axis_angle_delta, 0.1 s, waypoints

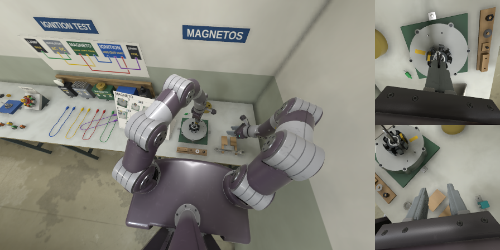R 428 -242 934, 39 48 -79, 77 -64 -1, 40. L 469 -13 959, 0 0 -100, -93 36 0, 3. Base. Camera 9 6 1688, 49 6 -87, 11 -99 0

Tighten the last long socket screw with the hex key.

right position: 0.0 0.0 0.0
left position: 0.1 -0.1 -0.1; rotation: -0.02 0.00 -1.00 28.5; gripper: 0.0
base: 0.0 0.0 0.0
